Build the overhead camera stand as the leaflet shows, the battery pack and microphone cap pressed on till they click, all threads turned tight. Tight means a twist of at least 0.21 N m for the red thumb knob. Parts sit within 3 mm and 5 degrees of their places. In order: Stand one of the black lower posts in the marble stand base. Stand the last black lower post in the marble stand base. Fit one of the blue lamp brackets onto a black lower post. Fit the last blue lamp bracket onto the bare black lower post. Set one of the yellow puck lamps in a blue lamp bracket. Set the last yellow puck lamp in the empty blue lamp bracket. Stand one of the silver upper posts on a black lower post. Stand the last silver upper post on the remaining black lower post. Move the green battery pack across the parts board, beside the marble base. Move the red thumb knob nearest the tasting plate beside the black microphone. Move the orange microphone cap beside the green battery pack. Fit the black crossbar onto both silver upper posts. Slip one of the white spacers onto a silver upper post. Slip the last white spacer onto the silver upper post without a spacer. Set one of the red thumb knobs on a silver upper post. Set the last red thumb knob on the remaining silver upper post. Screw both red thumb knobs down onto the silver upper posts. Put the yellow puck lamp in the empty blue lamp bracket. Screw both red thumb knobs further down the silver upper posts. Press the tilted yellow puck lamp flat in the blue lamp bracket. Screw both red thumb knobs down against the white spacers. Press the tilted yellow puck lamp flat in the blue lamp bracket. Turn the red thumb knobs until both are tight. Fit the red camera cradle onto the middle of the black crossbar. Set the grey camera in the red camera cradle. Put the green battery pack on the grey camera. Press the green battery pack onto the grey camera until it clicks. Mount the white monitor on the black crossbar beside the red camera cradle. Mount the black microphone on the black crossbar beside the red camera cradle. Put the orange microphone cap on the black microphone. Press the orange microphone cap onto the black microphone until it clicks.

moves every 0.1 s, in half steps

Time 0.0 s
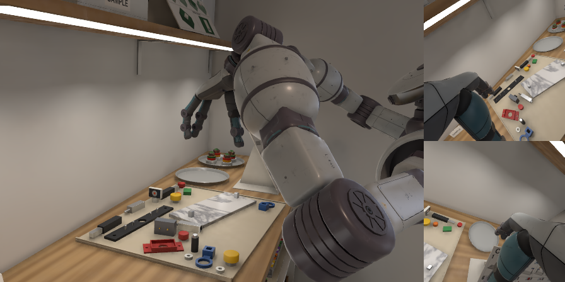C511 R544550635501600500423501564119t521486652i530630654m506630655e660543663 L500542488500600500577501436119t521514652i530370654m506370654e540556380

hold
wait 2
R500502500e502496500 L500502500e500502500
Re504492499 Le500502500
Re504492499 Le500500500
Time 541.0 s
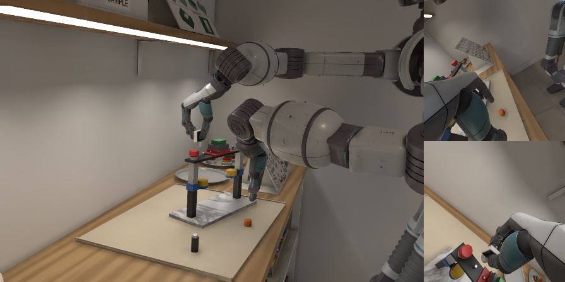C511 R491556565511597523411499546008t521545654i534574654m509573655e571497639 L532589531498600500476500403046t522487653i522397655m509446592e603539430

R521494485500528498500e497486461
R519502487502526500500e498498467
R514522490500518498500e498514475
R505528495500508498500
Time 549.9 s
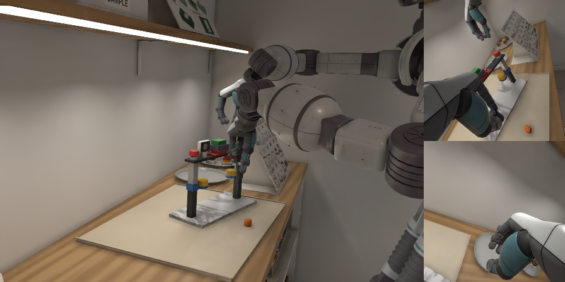C511 R518554634500600500421500561021t521537653i534579654m509579655e606495712 L522574550500600499536499407006t521461653i524425655m509445579e596541435

L504444600
L498446601500500498500
L494446603500500498500
L490448602
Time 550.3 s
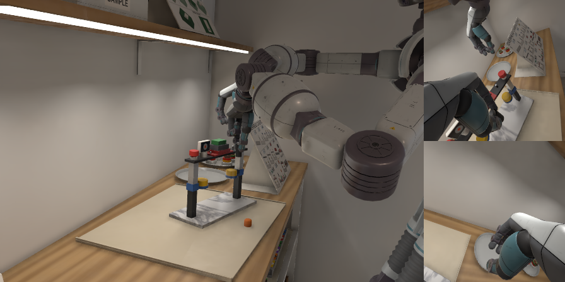C511 R518554634500600500421500561021t521537653i534579654m509579655e606495712 L522562571501600500536499407006t521461653i524425655m509445579e581549452

L488452599
L489460596500498500500
L490474588
L492492578
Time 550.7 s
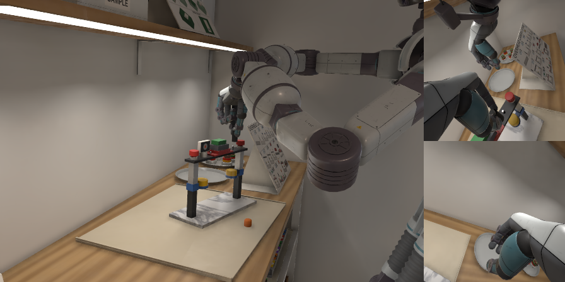C511 R518554634500600500421500561021t521537653i534579654m509579655e606495712 L519555591502600499537498407006t521461653i524425655m509445579e567551472

L495514550502500500500
L496526522
L499522504
hold
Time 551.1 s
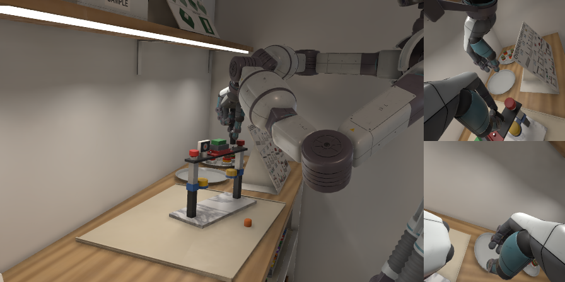C511 R518554633500600500421500561021t521537653i534579654m509579655e606495712 L519559595502600500537499407006t521461653i524425655m509445579e566554478

hold
hold
L500498500499500496500
L498496500497500491500
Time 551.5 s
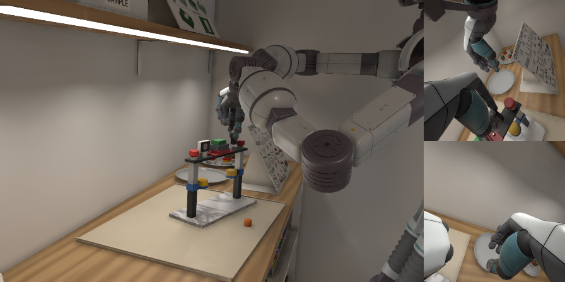C511 R518554634500600500421500561021t521537653i534579654m509579655e606495712 L519559595504600499537498407006t521461653i524425655m509445579e566554478

R500500500 L498494500499498486500
L498494500500498480500
L496496497498498479500
L496498499497498481500
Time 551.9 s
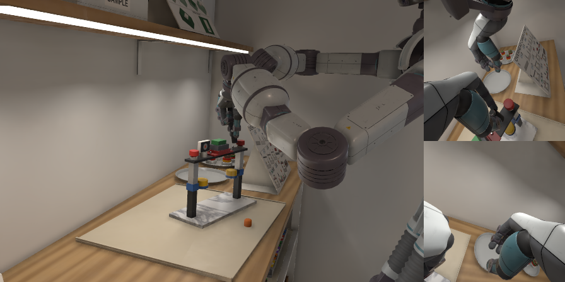C511 R518554634500600500421500561021t521537653i534579654m509579655e606495712 L519558595517599498538492408006t521461653i524425655m509445579e564553481

L498506500497500483500
L500512500498500489500
L500510500
hold
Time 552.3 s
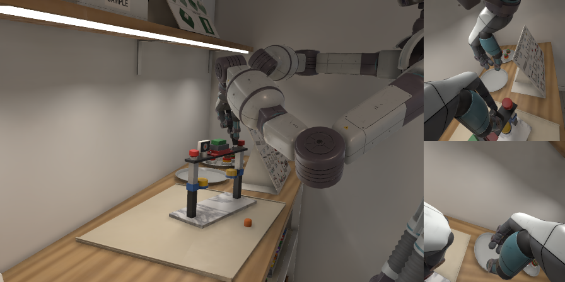C511 R518554634500600500421500561021t521537653i534579654m509579655e606495712 L519560595523597497537489408006t521461653i524425655m509445579e563553483

hold
hold
L502498500501500504500
L502496500503500509500
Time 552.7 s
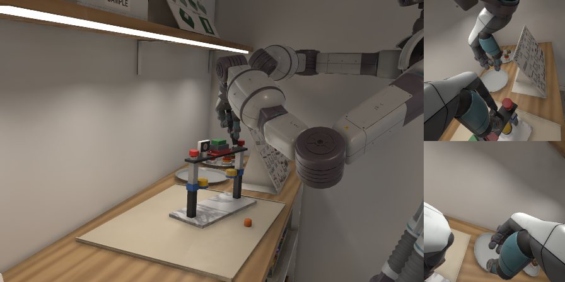C511 R518554634500600500421500561021t521537653i534579654m509579655e606495712 L519559595521598498537490408006t521461653i524425655m509445579e563553482

L502492498503500515500
L504490499502500521500
L504490499502500523500
L504494501502500523500
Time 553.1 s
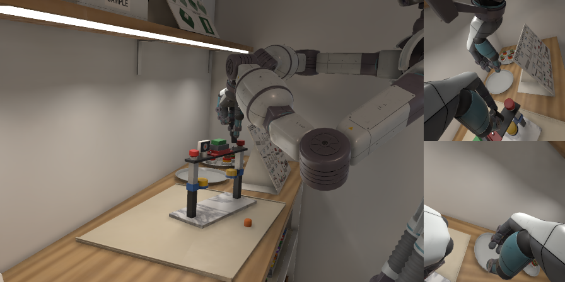C511 R518554634500600500421500561021t521537653i534579654m509579655e606495712 L519558595509600499538496408006t521461653i524425655m509445579e565553479

L502504500503500517500
L502512500502500511500
hold
L500502500
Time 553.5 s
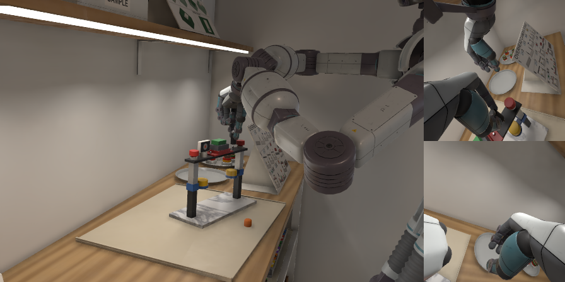C511 R518554634500600500421500561021t521537653i534579654m509579655e606495712 L519559595500600501538501408006t521461653i524425655m509445579e567554477

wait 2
L500502500
L500506500
L500510498
L500512500
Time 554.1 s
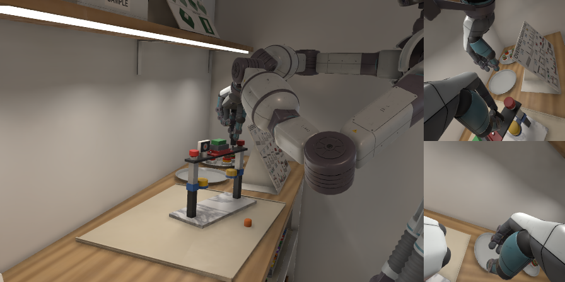C511 R518554634500600500421500561021t521537653i534579654m509579655e606495712 L519560595500600501538501408006t521461653i524425655m509445579e567554476

L500512500
L500510500
L500506500
hold
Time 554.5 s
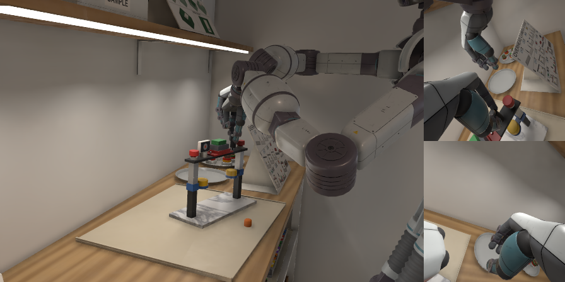C511 R518554634500600500421500561021t521537653i534579654m509579655e606495712 L519562595500600501538501408006t521461653i524425655m509445579e568555476

hold
L500502500
L500504500
L500508500
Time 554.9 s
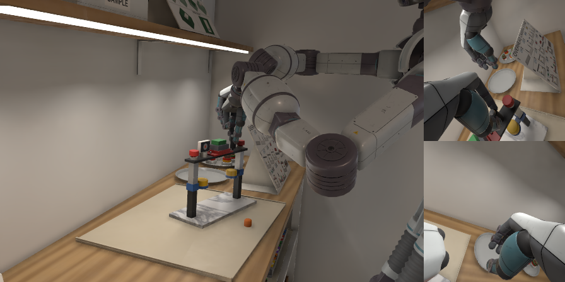C511 R518554634500600500421500561021t521537653i534579654m509579655e606495712 L519563595500600501538501408006t521461653i524425655m509445579e568555476

L500510500t502493498i501507498
L500508500t500498499i500502499
L500504500t500501500i500499500
hold
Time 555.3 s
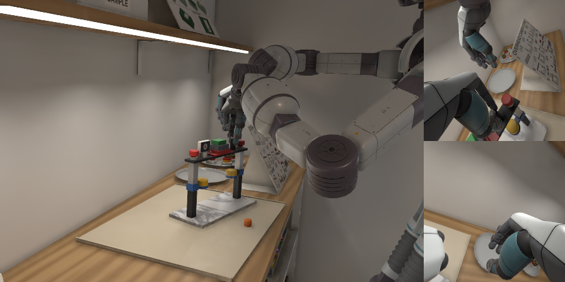C511 R518554634500600500421500561021t521537653i534579654m509579655e606495712 L519564595500600501538501408008t521462653i524424655m509445579e568556476

Lt500501500i500499500
Lt500501500
Lt500503500i500497500
Lt500506500i499493500m500500502
Lt500504500i499494500m500504505
Lm500501508
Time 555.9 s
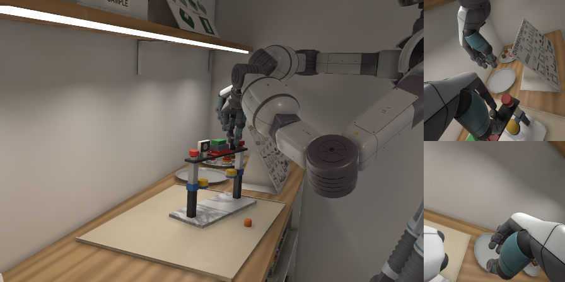C511 R518554634500600500421500561021t521537653i534579654m509579655e606495712 L519564595500600501538501408015t521467653i523418655m509446581e569556476

Lm500500508
Lm500497506
Lm499498504e494478487
Lm499500503e487454473
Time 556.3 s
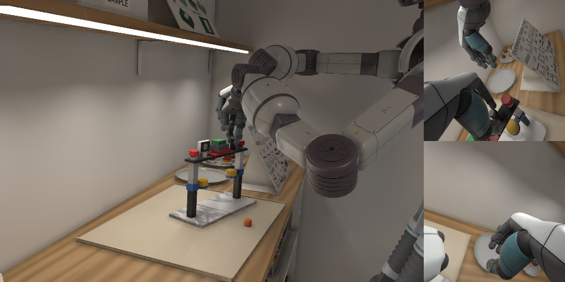C511 R518554634500600500421500561021t521537653i534579654m509579655e607495712 L519564595500600501538500408017t521467653i523417655m509445590e568555475

Lm500500502e484442467
L502502500m500500502e483444469
Lm500500502e485444473
Le486444475
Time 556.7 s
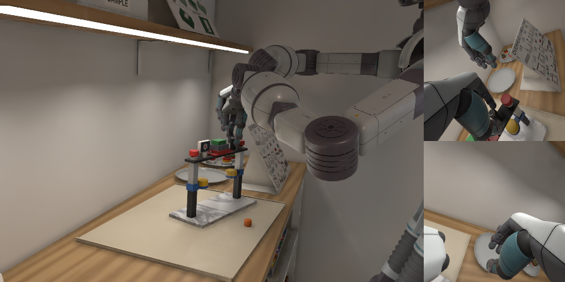C511 R518555634500600500421500561021t521537653i534579654m509579655e606495712 L519564595500600500538500408017t521468653i523417655m508445593e564543469

Le489456482
hold
hold
hold
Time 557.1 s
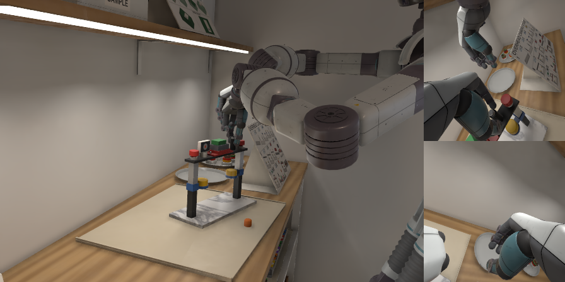C511 R518554634500600500421500561021t521537653i534579654m509579655e606495712 L519564595500600501539500408016t521468653i523417655m508445593e563537466

hold
hold
R500486500 L500484500
R500472500 L501468496
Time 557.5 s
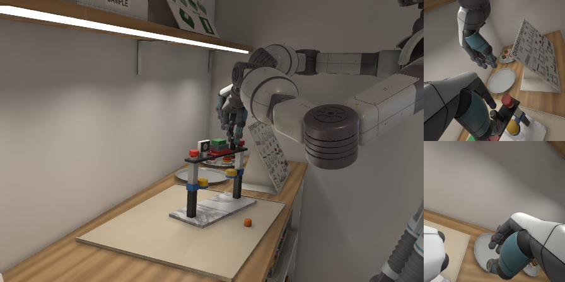C511 R518553634500600500421500561021t521537653i534579654m509579655e606495712 L519562595500600501538501408016t521468653i523417655m508445593e563537466

R500464500 L504450478
R500468500 L510448455500502500500t501501500i500499500
R500478498 L517466428500504500500t501502500i500498500
L521494404t500502500
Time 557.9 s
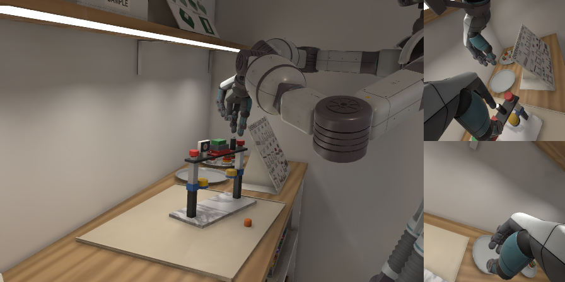C511 R518547634500600500421500561021t521537653i534579654m509579655e607492712 L522554584500600501537501407018t522469653i523415655m508445593e566531459

L524518392498502500500
L523528394e574460404
L522542402500504500500
L522556411500504500500
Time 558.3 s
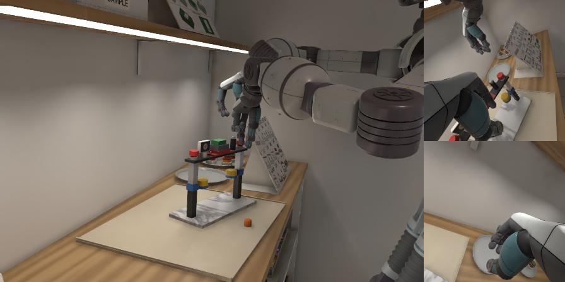C511 R518547633500600500421500561021t521537653i534579654m509579655e607491712 L527561562499600501535501406019t521469653i523415655m508445593e581524439

L520576424
L513588437498502500500
L511600453
L508606467
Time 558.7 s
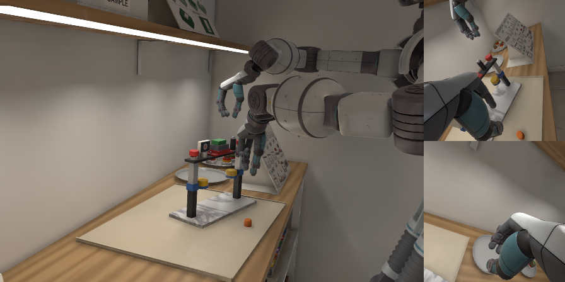C511 R518547634500600500421500561021t521537653i534579654m509579655e607492712 L530580550499600500534500406019t521469653i523415655m508445593e593520429

L506608479
L504606487
L503600492
L501586496e501524508
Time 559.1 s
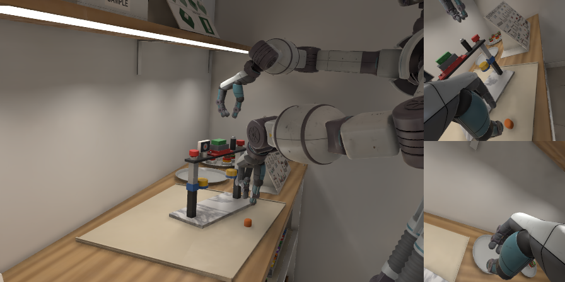C511 R518547634500600500421500561021t521537653i534579654m509579655e607492712 L530602547499600500534500406019t521469653i523415655m508445593e596525428

L500566500
L500544502
L502524500
hold
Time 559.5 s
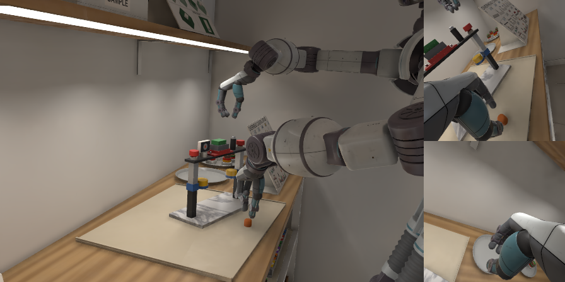C511 R518547634500600500421500561021t521537653i534579654m509579655e607492712 L530610547499600500534500406019t521469653i523415655m508445593e596529430

hold
hold
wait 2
L500510500
L500522500
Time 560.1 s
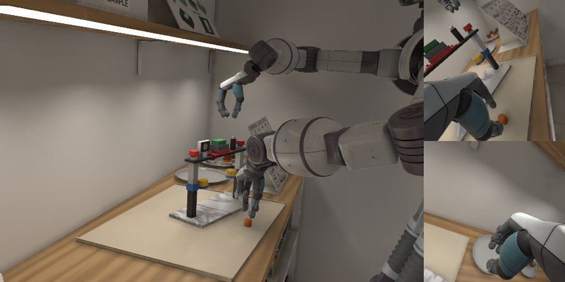C511 R518547634500600500421500561021t521537653i534579654m509579655e607491712 L530611547499600500534500406019t521469653i523415655m508445593e596529430

L502532500502500500500
L502534502t500497500i500503500
L500530502t500494500i500506500
L500522500i500506500
